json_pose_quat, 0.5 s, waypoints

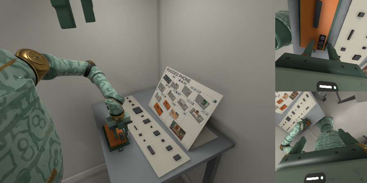R 344 54 598, 0 0 -100, 0 -100 0, 110. L 320 290 43, 0 0 -100, 93 38 0, 45. Base. Camera 448 -245 603, -4 87 -50, 100 -1 -8
{"right": {"position": [0.344, 0.054, 0.598], "rotation": [0.001, 1.000, 0.001, -0.001], "gripper": 0.110}, "left": {"position": [0.320, 0.290, 0.043], "rotation": [0.000, -0.559, -0.829, 0.001], "gripper": 0.045}, "base": [0.000, 0.000, 0.000]}

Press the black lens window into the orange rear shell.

{"left": {"position": [0.323, 0.293, 0.116]}}
